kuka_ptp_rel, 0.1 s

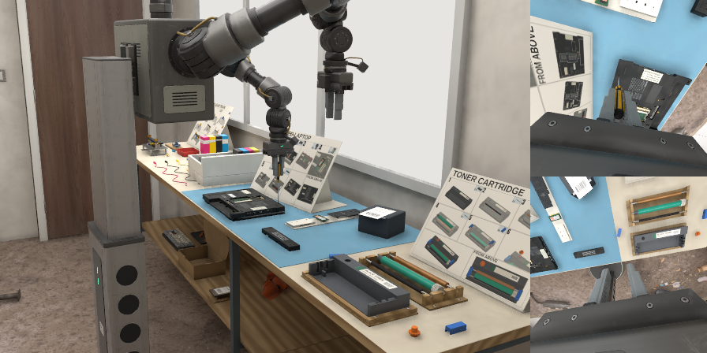R joints 128 40 -123 123 -69 20 -12, 450 -291 1241, 0 0 -100, -1 -100 0, 30. L joints 86 19 -122 79 -56 2 -117, 557 205 956, 0 0 -100, -100 -1 0, 14. Torso joints 931. Base. Camera -498 -1609 1457, 47 85 -24, 88 -48 0

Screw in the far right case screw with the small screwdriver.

R: PTP_REL {A1 -0.03, A2 0.00, A3 -0.02, A4 -0.07, A5 0.00, A6 0.00, A7 -0.07}
L: PTP_REL {A1 -1.28, A2 0.50, A3 2.80, A4 -0.36, A5 -2.04, A6 -1.31, A7 11.54}
L: GRIP(0.0)
